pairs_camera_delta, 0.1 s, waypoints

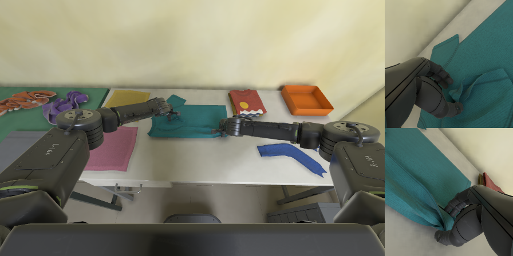R 154 20 748, 0 59 81, 2 -81 59, 36, tips 13 15 104, 17 63 105, 3 63 105, -10 64 102, -23 66 91. L -125 -65 814, 0 58 82, -2 82 -58, 36, tips 13 -15 104, 18 -63 105, 4 -63 105, -10 -64 102, -24 -66 92. Base. Head 0 54. Camera 1432, 0 -58 -81

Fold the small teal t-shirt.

R: position x=+0 y=+1 z=-1 rotation rx=+0.4 ry=+0.2 rz=-0.4 grip=-10 thumb thumb_x=+0 thumb_y=+5 thumb_z=+0 index index_x=+0 index_y=-5 index_z=+0 middle middle_x=+0 middle_y=-4 middle_z=+0 ring ring_x=+0 ring_y=-3 ring_z=+0 little little_x=+0 little_y=-8 little_z=+0 | L: position x=+0 y=+0 z=+0 rotation rx=-0.2 ry=+0.0 rz=+0.0 grip=-1 thumb thumb_x=+0 thumb_y=+0 thumb_z=+0 middle middle_x=+0 middle_y=-2 middle_z=+0 ring ring_x=+0 ring_y=+1 ring_z=+0 little little_x=+0 little_y=+0 little_z=+0 | base forward=+1 left=+0 turn_left=+0.0 | head pan=+0.2 tilt=-0.3
